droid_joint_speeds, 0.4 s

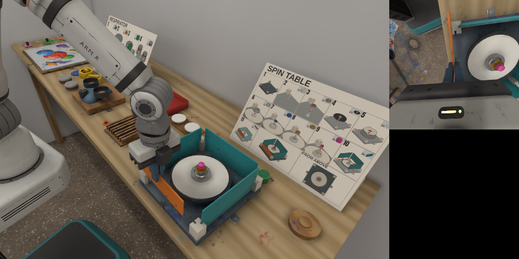R joints 67 19 116 0 46 -142, 238 -417 968, 0 1 -100, 97 -25 -1, 3. Torso joints 490. Base. Camera -61 -725 1443, 66 44 -61, 58 -81 4

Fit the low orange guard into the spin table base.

[0.03, 0.15, -0.18, 0.01, 0.05, -0.08, 1.00, 0.000, 0.000, 0.000, 0.000]
